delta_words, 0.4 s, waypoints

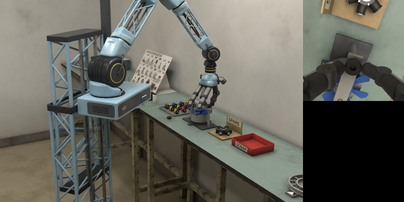R 316 645 2040, 1 100 0, -74 0 -67, 25, tips 0 -26 176, 30 121 160, 0 23 178, -30 125 157. Base. Camera 793, 0 30 96, 100 1 0

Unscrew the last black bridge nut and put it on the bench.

R near 1 ccw 41 close 18t500514495i500496503m500481493r500493506 B500500500
